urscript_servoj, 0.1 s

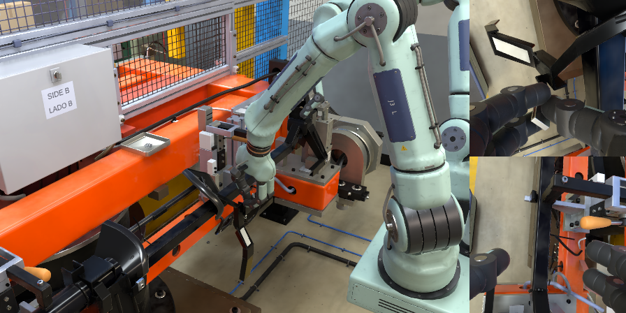R joints 20 9 33 109 -25 59 -4, 544 -153 1153, 24 34 -91, 97 0 26, 75, tips 0 -50 176, 15 48 178, -15 48 178. L joints -54 25 -51 127 13 28 151, 513 142 984, 25 -18 -95, 95 -13 27, 0, tips 0 5 174, 15 -6 174, -15 -11 178. Torso joints 517. Camera -49 1080 1651, 49 -75 -44, -84 -54 0
servoj([0.3408, 0.1485, 0.5737, 1.8991, -0.4342, 1.0299, -0.0622]) # right
rq_move(130) # right
set_thumb([0.000, -0.050, 0.176]) # right
set_index([0.015, 0.048, 0.178]) # right
set_middle([-0.015, 0.048, 0.178]) # right
servoj([-0.9377, 0.4350, -0.8911, 2.2246, 0.2333, 0.4891, 2.6432]) # left
rq_move(255) # left
set_thumb([0.000, 0.005, 0.174]) # left
set_index([0.015, -0.006, 0.174]) # left
set_middle([-0.015, -0.011, 0.178]) # left
set_torso([0.517])

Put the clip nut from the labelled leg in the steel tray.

servoj([0.3405, 0.1469, 0.5739, 1.9007, -0.4336, 1.0289, -0.0608]) # right
set_index([0.015, 0.047, 0.178]) # right
servoj([-0.9797, 0.3988, -0.9272, 2.1908, 0.1568, 0.5760, 2.6137]) # left
set_thumb([0.000, -0.010, 0.165]) # left
set_index([0.015, 0.001, 0.171]) # left
set_middle([-0.015, 0.012, 0.168]) # left
